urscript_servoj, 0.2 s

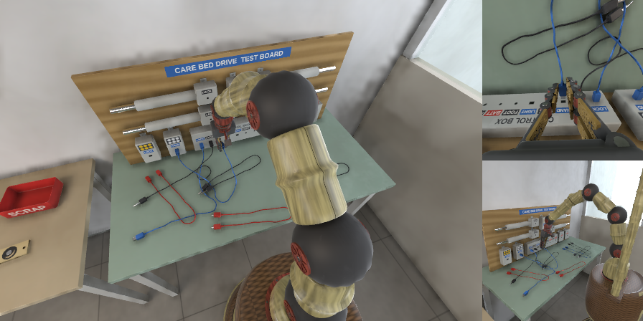R joints -3 16 31 85 -2 34 5, 694 32 916, 26 0 -97, 1 100 0, 17. Torso joints 156. Base. Head -19 52. Camera 45 167 1643, 58 -20 -79, -32 -95 0
servoj([-0.0535, 0.2779, 0.5372, 1.4770, -0.0268, 0.5872, 0.0804])
rq_move(222)
set_torso([0.156])
set_base([0.000, 0.000, 0.0000])
set_head([-0.3309, 0.9066])

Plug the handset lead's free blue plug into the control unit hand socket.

servoj([-0.0508, 0.3112, 0.5401, 1.4524, -0.0224, 0.5705, 0.0733])
rq_move(255)
set_base([0.000, 0.000, 0.0005])
set_head([-0.3324, 0.9066])
